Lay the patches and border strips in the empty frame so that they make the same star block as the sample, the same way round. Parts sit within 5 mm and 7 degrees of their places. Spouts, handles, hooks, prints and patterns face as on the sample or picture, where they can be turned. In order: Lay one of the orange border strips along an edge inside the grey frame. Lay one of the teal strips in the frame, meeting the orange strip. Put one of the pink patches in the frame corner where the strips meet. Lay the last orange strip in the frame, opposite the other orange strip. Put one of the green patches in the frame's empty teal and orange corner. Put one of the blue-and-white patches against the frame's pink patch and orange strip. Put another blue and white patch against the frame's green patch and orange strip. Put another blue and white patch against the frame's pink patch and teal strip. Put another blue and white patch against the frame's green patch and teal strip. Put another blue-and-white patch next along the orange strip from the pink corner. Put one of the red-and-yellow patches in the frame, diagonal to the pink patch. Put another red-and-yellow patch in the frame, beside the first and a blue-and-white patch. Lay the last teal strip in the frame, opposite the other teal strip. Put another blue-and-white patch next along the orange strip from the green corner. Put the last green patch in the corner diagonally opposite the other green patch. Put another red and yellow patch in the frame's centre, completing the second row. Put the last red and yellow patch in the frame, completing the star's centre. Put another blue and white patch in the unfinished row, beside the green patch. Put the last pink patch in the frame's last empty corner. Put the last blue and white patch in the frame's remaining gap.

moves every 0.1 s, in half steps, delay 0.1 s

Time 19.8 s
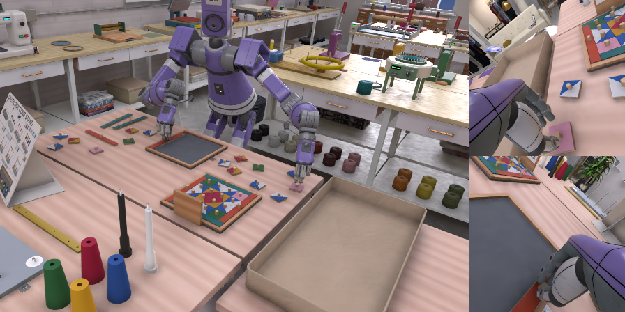C527 R439687642498600503472502404005t515535625i524554626m507556625r490541564e404669718 L574682560501600500512500599023t515472625i524434626m506434625r490460567e578646657

R500504500
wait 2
R500502500t500501500
R500500500t499500500i500500501m500500501
Rt500499500i500501500m500501500
R500498500t500498500i500502500m500502500
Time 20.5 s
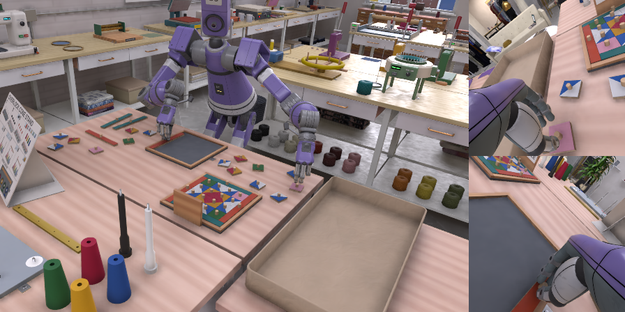C527 R439687642498600503472502404006t515535625i524555627m507556626r490541564e404669718 L574682560501600500512500599023t515472625i524434626m506434625r490460567e578646657

R500496500t500497500i500503500m500503500
R500492500t500497500i500503500m500504500
R500482500t500493500i500510499m500508500r500500501
R499472501t500495500e493486484
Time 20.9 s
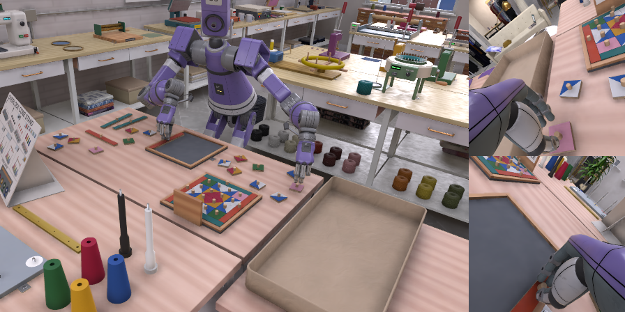C527 R439686642498600503472502404012t515532625i524558626m507560625r490541564e404668717 L574682560501600500512500599023t515472625i524434626m506434625r490460567e578646657

R489466508500506500500t500497500
R475468520500512500500i500502500
R452476537500520500500r500500501
R431486552500528500500
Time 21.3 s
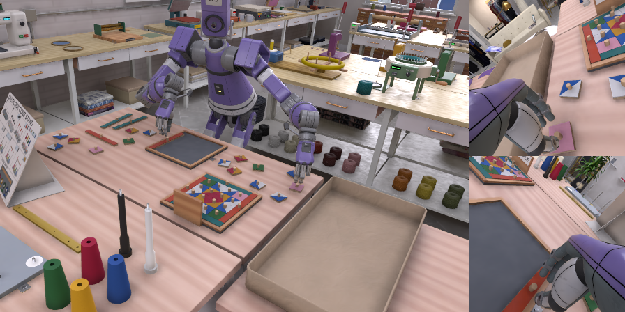C527 R435679644498600502467502406023t515527625i524566625m507566626r490541565e400666718 L574682560500600500512500599023t515472625i524434626m506434625r490460567e578647657

R418494562499534501500
R417498561499536501500
R414500564501538501500e463496565
R417500564500538500500e465492566
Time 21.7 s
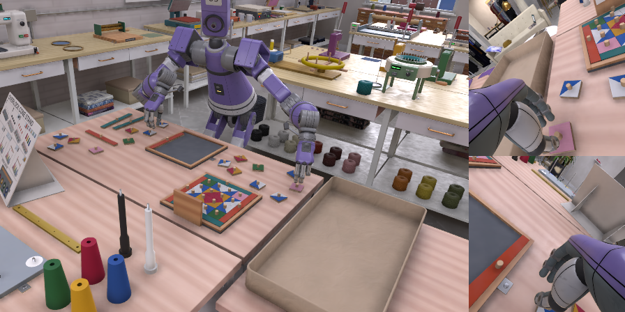C527 R418678657498600502445501417023t515527625i524566625m507566626r490541566e393667730 L574682560500600500512500599023t515472625i524434626m506434625r490460567e578647657

R414502566500538500500
R415502565500536500500
R415500562500536500500
R414500564499538501500
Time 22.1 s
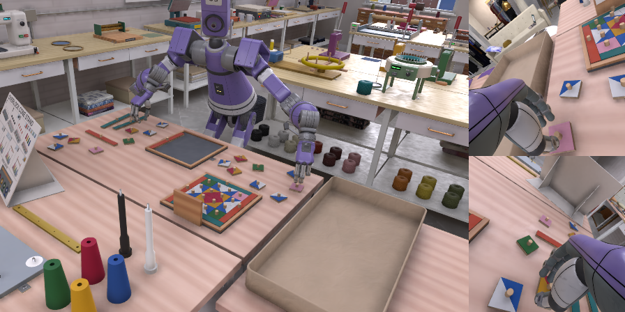C527 R398678672499600502422501437023t515527625i524566625m507566626r490541566e387665746 L574682560500600500512500599023t515472625i524434626m506434625r490460567e578647657

R414500564499538501500
R417500564500536500500e479474569
R417500564500536500500
R417502564500536500500e480460571
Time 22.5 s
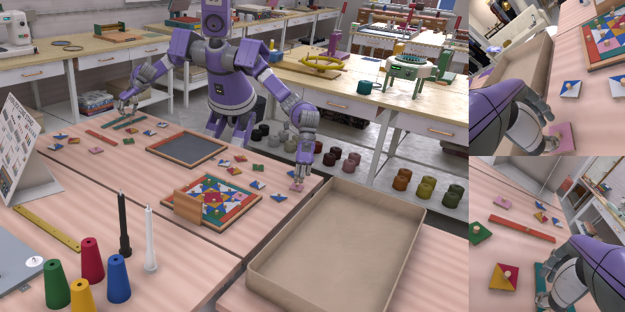C527 R383678684500600501410500457023t515527625i524566625m507566626r490541566e383660761 L574682560500600500512500599023t515472625i524434626m506434625r490460567e578647657

R431504552500530500500e479454561
R446508540500522500500e486462548
R469518523500514500500e497486528
R486526511
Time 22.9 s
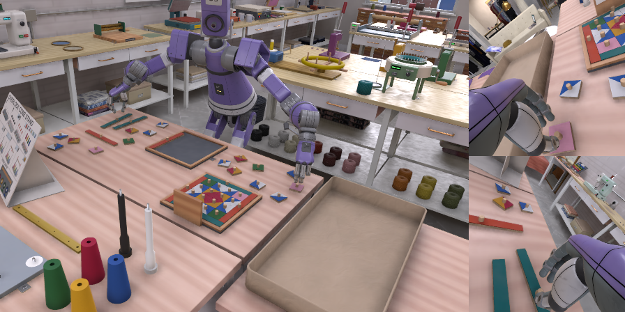C527 R369679694500600500403501475023t515527625i524566625m507566626r490541566e380653771 L574682560500600500512500599023t515472625i524434626m506434625r490460567e578646657

R496518504
R499506501
hold
hold
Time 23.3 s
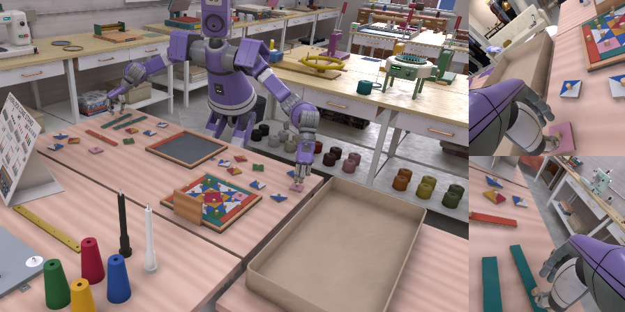C527 R368682694500600500403500477023t515527625i524566625m507566626r490541566e380654772 L574682560501600500512500599023t515472625i524434626m506434625r490460567e578647657

R500516500t500507500i500495500m500494500
R500532500
R499534501t500507500i500494500m500494500
R500524500499500501500t500506500i500494500m500494500
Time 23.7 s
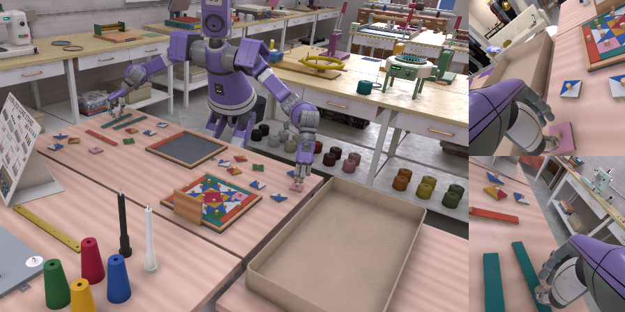C527 R368687695500600500403500477010t515535625i524560626m507559626r490541566e382655773 L574682560501600500512500599023t515472625i524434626m506434625r490460567e578647657

R500512500t500506500i500494500m500494500
R500508500t500501500i500494500m500494500
Ri500494499m500499499
Rt500505498i499499499m499498498r500500499
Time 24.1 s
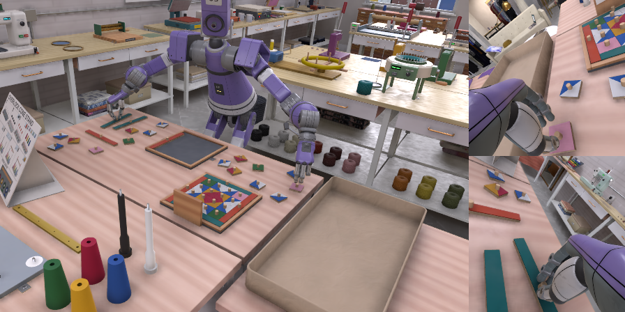C527 R368688694499600500403499477005t515535625i524555626m507555626r490541566e382655774 L574682560501600500512500599023t515472625i524434626m506434625r490460567e578647657

Rm499498499
hold
R501498501i500499500m500498500r500500499
R500480500
R501460499
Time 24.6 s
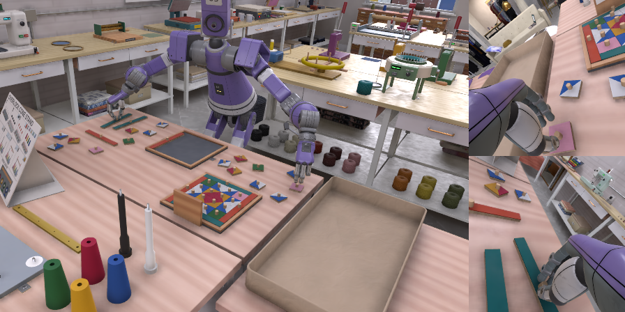C527 R368687695500600500403500477004t515537625i524556626m506556626r490541565e382655774 L574682560501600500512500599023t515472625i524434626m506434625r490460567e578647657

R510444487500496500500
R521444476500490500500
R540458455500480500500
R558476436500470500500
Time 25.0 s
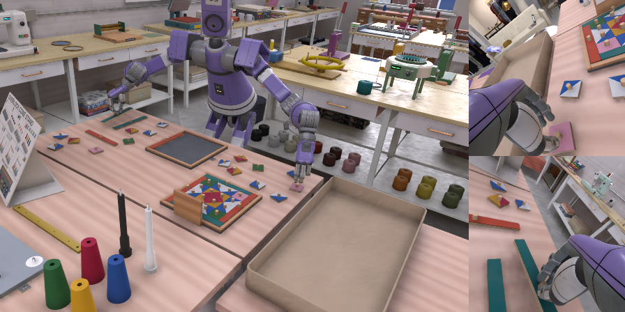C527 R371678691499600500404499472004t515537625i524556626m506556626r490541565e380655766 L574682560501600500512500599023t515472625i524434626m506434625r490460567e578647657

R568490426500466500500
R572498422500464500500
R572500422500464500500e513518425
R571500424499464499500e514512426
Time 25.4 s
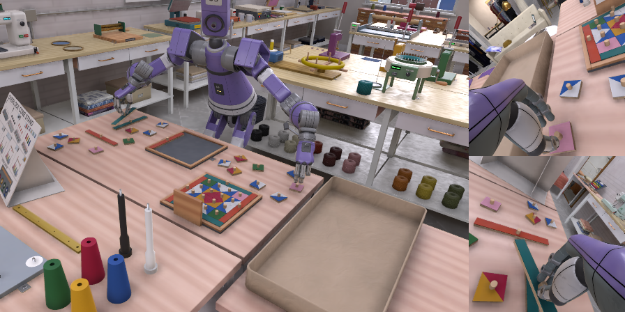C527 R387676674499600500415500447004t515537625i524556626m506556626r490541565e382660750 L574682560501600500512500599023t515472625i524434626m506434625r490460567e578647657

R572500422499464499500e518512428
R572500422499464499500e524510428
R572500422500464500500e525506429
R571500424500464500500
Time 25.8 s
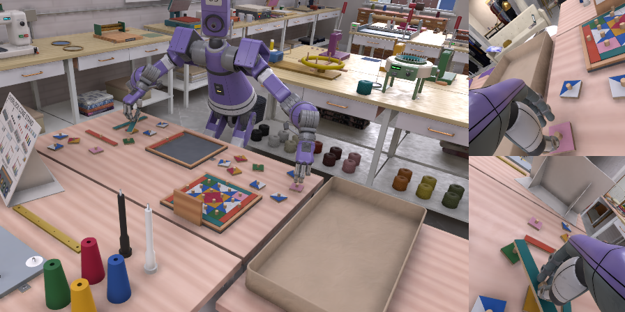C527 R401676660500600500430500429004t515537625i524556626m506556626r490541565e387662734 L574682560501600500512500599023t515472625i524434626m506434625r490460567e578647657

R571500424499464499500
R571500424499464499500
R571500424499466499500
R571500424499466499500
